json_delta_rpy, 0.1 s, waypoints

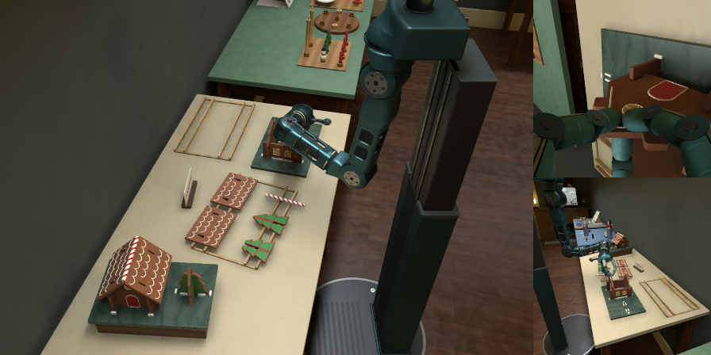R 257 -360 163, -9 -70 -71, 63 51 -58, 7, tips 0 -11 149, 8 5 149, -12 7 151. Base. Camera 374 1147 1284, 0 -74 -68, -100 0 0

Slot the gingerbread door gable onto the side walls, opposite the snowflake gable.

{"arm": {"position": {"x": 0.0, "y": -0.2, "z": -7.9}, "rotation": {"roll": 0.3, "pitch": 0.4, "yaw": 0.0}, "grip": 0.00, "thumb": {"thumb_x": 0.0, "thumb_y": 1.5, "thumb_z": -0.9}, "index": {"index_x": -4.5, "index_y": -2.8, "index_z": -3.0}, "middle": {"middle_x": 8.8, "middle_y": -5.7, "middle_z": -4.9}}}
